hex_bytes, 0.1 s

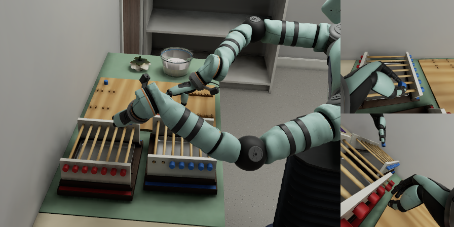R 41 798 1244, -22 96 -18, -97 -23 -3, 14, tips 13 26 105, 20 53 106, 6 53 105. L -87 732 1081, 16 68 72, 92 -37 15, 5, tips 13 -27 104, 13 -50 105, 6 -38 52. Base. Camera 890, 2 54 84, 100 -4 0

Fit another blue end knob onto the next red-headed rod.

84E803819800800800D1980080080080080080080080080075D83379C79F8C47A7FFF800800800800800800800800800800800800
